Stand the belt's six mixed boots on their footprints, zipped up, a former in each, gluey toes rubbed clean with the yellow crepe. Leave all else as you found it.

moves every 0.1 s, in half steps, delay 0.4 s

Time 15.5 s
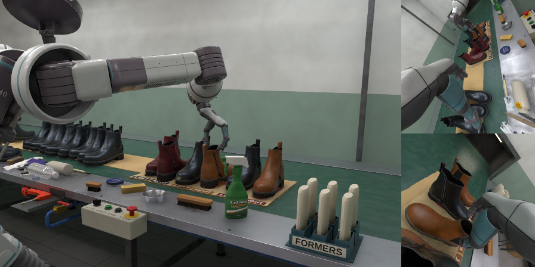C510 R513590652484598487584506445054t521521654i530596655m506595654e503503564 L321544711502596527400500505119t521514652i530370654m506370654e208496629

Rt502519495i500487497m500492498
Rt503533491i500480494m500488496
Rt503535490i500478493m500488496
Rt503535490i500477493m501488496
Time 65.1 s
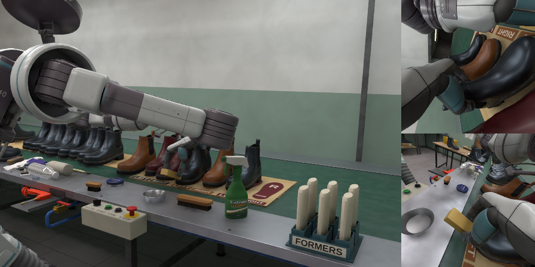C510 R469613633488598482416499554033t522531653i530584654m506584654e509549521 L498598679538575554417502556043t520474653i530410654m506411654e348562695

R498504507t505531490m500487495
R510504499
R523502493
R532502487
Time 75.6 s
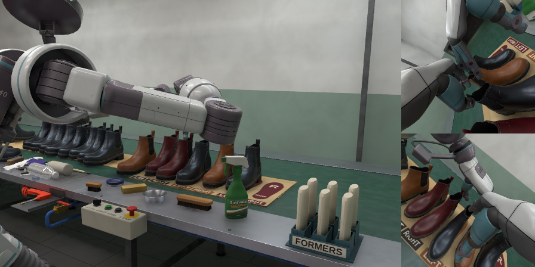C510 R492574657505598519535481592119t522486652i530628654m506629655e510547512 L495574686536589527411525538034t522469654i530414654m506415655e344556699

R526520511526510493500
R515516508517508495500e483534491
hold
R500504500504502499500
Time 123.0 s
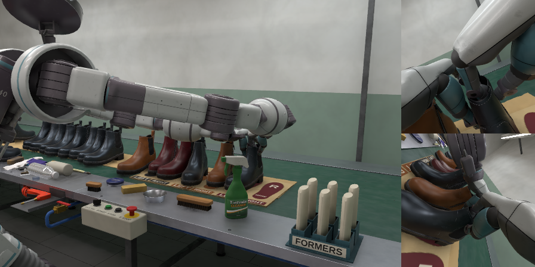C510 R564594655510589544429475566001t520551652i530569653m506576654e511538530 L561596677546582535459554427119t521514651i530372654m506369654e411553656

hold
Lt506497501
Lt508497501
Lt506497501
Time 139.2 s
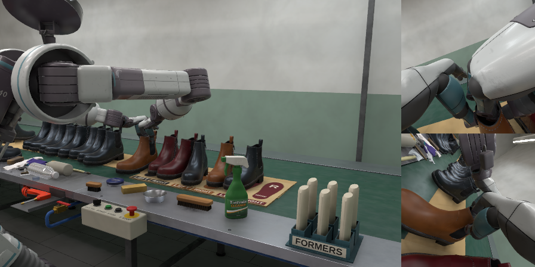C510 R430595722510589544428476565001t519551652i525570654m505575653e491518585 L429592748548581534462554425119t522511651i530372654m506369654e280538699

R499504501t503507498i502494498m500498499 L469498499t500491502i500505500m500506500
R497502500t500499500i499500500m500501500 L451488482t499494501i500507500m500509500
R499498499i498501500 L438474459499500501500t499501500i500506499m500510500e440466479
R500494500t500499500 L422458444497506508500t499503500m500511500
R500488500i499500500m500501500 L409448442494512517500i500505499m500511500
R500476500t500498500i499502499m500503500 L407450455489520526500i500507500m500511501
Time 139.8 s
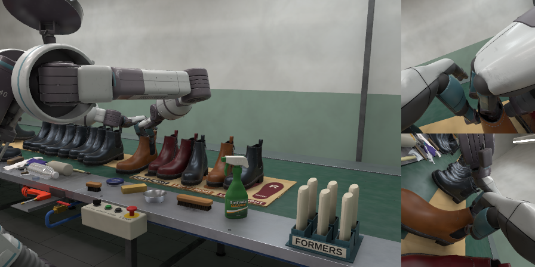C510 R430595722510589544428476565002t519551652i527571654m505575654e491518585 L425591747548581534463554425106t523503654i530379656m506373654e275536698

R500464500t501490500i500507499m500508500 L415454469486526532500t500501500i500510500m500511500
R501456501t502484500i502512499m500510500e505476493 L422456477486530532500i500511500m500511500
R506446500497498500500t502483501i503515500m500512501e505472493 L422458477486530532500i500510500m500505500
R511434501494496500500t502486501i504513501m501512501e505470493 L422458477486530532500i500504500m500505500
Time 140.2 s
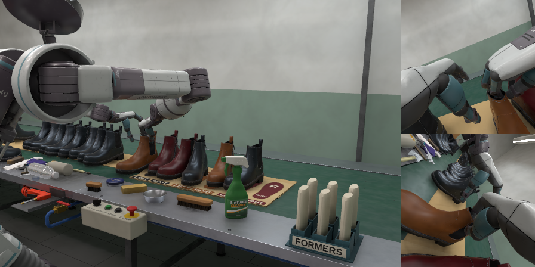C510 R429594722510589544428476565005t518549652i525572654m505577654e492517585 L408583737544585530455549426099t522505653i530386655m506387654e257525690

R525438501487492498500t501488501i503511501m501512500e505496493 L418458475487530533500i500504500m500504500
R551458502475484493500t501488501i502509501m500511500e495524507 L409458472491534532500t500494501m500502500
R575478502464478493500t500488500i501510500m500511500e480532529 L402458467494538532500t500499500i500501500m500501500
R578490502461474493500t500488500i501510500m500511500e467528541 L391458464499540528500t500497500i500501500m500501500
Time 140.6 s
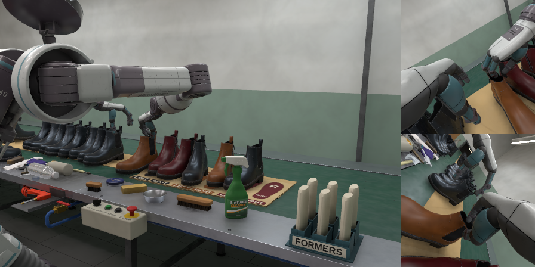C510 R430583722510590543427477564035t520532653i527586654m505589654e492511583 L391575731527595515431530434088t521506653i530399655m506398655e244517682

R569492502464476493500m500507500 L383460461503542524500t500495499
R555494498469480493500i500504500m500503500 L376464459509544519500t500491500e430486415
R544492501475486493500m500499500 L376466456515544513500t500490500e425496400
R533496500482490495500m500498500 L383470458517540509500t500490500
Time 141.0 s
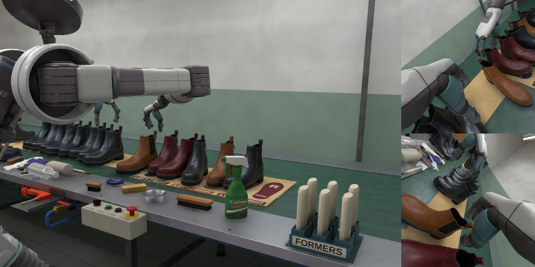C510 R441575721508596527419491557062t521518653i530599654m506603654e490516587 L371567725507599508413510452083t522504654i530401655m506401655e233514672

R523498501487494495500m500497500 L397476464515536505500t500489500
L416484471513530505500t500490500
L434486479510524502500t500489499i500509499m500504499
L454490485506518503500t500500499i500501500m500500499
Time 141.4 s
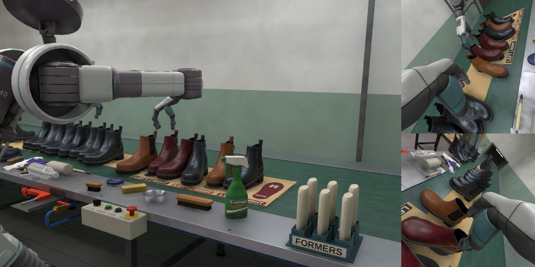C510 R452574721509599509411504546073t521512653i530604654m506608654e482515596 L345559717499599517402503481072t522494654i530401655m506402655e218512652

L469494490503512503500t499500500m500499500
L485498495501506501500t500501500
Li500498500e500506497
Lt500499500
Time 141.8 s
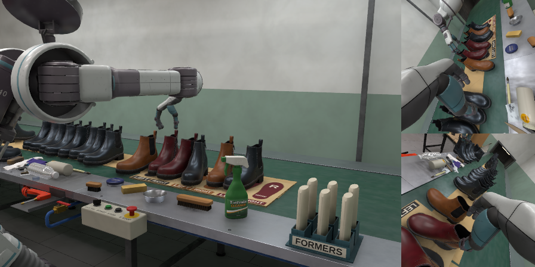C510 R454574720510599506410507544073t521512653i530604654m506605654e480515598 L329556712502597526400502501057t522481653i529406654m506404654e210512637

hold
hold
hold
R499526499t500503500i500496500m500497500
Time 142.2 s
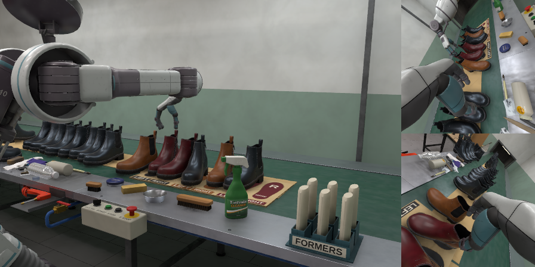C510 R454574720510599506411507544073t521512653i530604654m506605654e480515598 L326555711502596527400501505060t521483653i530402655m506402654e209513636

R500552500500498500500t500507500i500493500m500493500
R500578500t500510500i500490500m500490500e496540501
R499580501t500511500i500489500m500489500e494540503
R499576499499498501500t500510500i500489500m500489500e491538502
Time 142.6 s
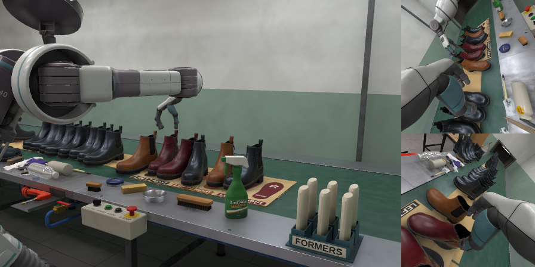C510 R454574720510599506411507544072t521512653i530604654m506605654e480516598 L326555711502596527400501505061t521483653i530402655m506402654e209513636

R499562499t500509500i500489500m500489500
R500542500t500497500i500496500m500495500
R500530500t500504499i500497499m500499499
R501520501t501519496i500490497m500496498
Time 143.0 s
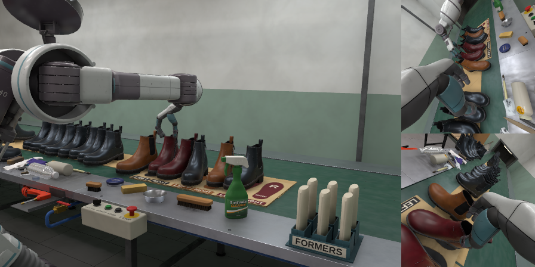C510 R454589720510599505410507543050t521522653i530592654m506594654e479525599 L327555711502596527400501505061t521483653i530402655m506402654e209512636

Rt502533492i500482495m500492497
Rt502535490i500479494m500490497
Rt502535490i499478494m500489497
Rt502534491
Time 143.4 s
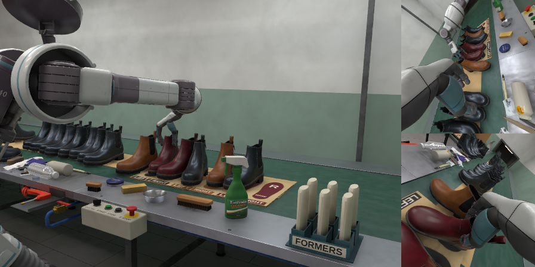C510 R454597720509599505410506543046t522522653i530588654m506589654e478528599 L326555711502596527400501505061t521483653i530402655m506402654e209513636

hold
R500502500497500500500m501489497
R493488493488500505500
R481470485477500513500
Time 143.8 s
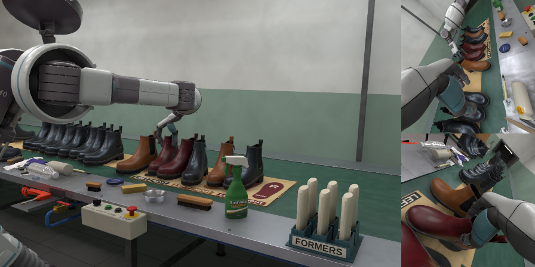C510 R454597720509599505410506543043t522524653i529588654m505589654e478529599 L326555711502596527400501505061t521483653i530402655m506402654e209513636

R467444473462500521500
R462424467452500525500e437470555
R469394474461500519500e447454548
R479368486474500513500e463440531
R492354494e481430515
